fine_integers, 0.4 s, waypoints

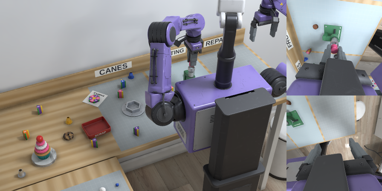R 334 -349 307, 0 0 -100, 0 -100 0, 94. L 427 -49 178, 0 0 -100, -100 1 0, 24. Base. Camera -1050 678 1377, 72 -24 -65, -33 -94 -2
33423,-34922,30721,-31405,0,-5,9400,42725,-4904,17801,22052,-22335,-40,2355,0,0,0

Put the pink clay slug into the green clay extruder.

33416,-34951,30749,-31407,0,-6,9400,42753,-4874,15829,22063,-22319,76,2141,-2,-1,10
